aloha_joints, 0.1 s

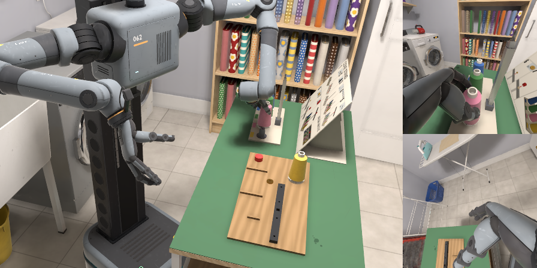R joints -44 85 38 133 -111 49 -40, 457 -287 292, 63 62 -45, 26 -72 -64, 96, tips 17 -13 122, 29 106 123, 6 107 125, -18 107 121. L joints 75 81 -117 115 -119 92 39, 329 444 101, 34 51 -79, 83 -55 1, 40, tips 17 -18 123, 26 -74 125, 6 -75 124, -14 -43 56. Torso joints 727. Base. Camera 1055 -880 916, -53 66 -54, 76 65 4
[1.314, 1.406, -2.035, 2.005, -2.078, 1.613, 0.679, 0.41, 0.017, -0.018, 0.123, 0.026, -0.074, 0.125, 0.006, -0.075, 0.124, -0.014, -0.043, 0.056, -0.775, 1.476, 0.669, 2.318, -1.939, 0.856, -0.693, 1.00, 0.017, -0.013, 0.122, 0.029, 0.106, 0.123, 0.006, 0.107, 0.125, -0.018, 0.107, 0.121, 0.727, 0.000, 0.000, 0.000]

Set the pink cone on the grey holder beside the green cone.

[1.316, 1.410, -2.035, 2.007, -2.079, 1.612, 0.677, 0.27, 0.017, -0.020, 0.123, 0.026, -0.073, 0.125, 0.006, -0.074, 0.124, -0.013, -0.043, 0.056, -0.775, 1.476, 0.669, 2.318, -1.938, 0.857, -0.693, 1.00, 0.017, -0.013, 0.122, 0.029, 0.106, 0.124, 0.006, 0.107, 0.125, -0.018, 0.107, 0.121, 0.727, 0.000, 0.000, 0.000]
